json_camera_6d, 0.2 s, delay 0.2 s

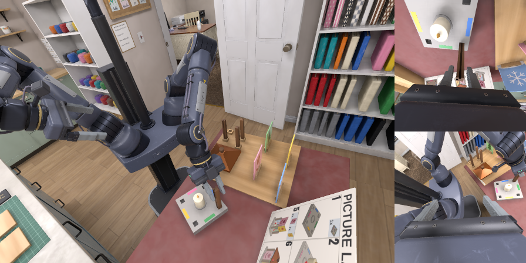R -310 -27 534, 58 5 82, 59 66 -46, 110. L 66 207 589, 39 89 23, 84 -45 30, 31. Base. Camera 663, -18 -75 -63
{"right": {"position": [-0.310, -0.027, 0.534], "rotation": [0.565, -0.747, -0.349, 0.591, 0.662, -0.460], "gripper": 0.110}, "left": {"position": [0.066, 0.207, 0.589], "rotation": [-0.367, -0.078, 0.927, 0.844, -0.447, 0.296], "gripper": 0.031}, "base": [0.000, 0.000, 0.000]}

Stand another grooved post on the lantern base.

{"right": {"position": [-0.310, -0.027, 0.534], "rotation": [0.566, -0.747, -0.349, 0.591, 0.662, -0.461], "gripper": 0.110}, "left": {"position": [0.055, 0.148, 0.566], "rotation": [-0.345, -0.090, 0.934, 0.860, -0.429, 0.277], "gripper": 0.031}, "base": [0.000, 0.000, 0.000]}
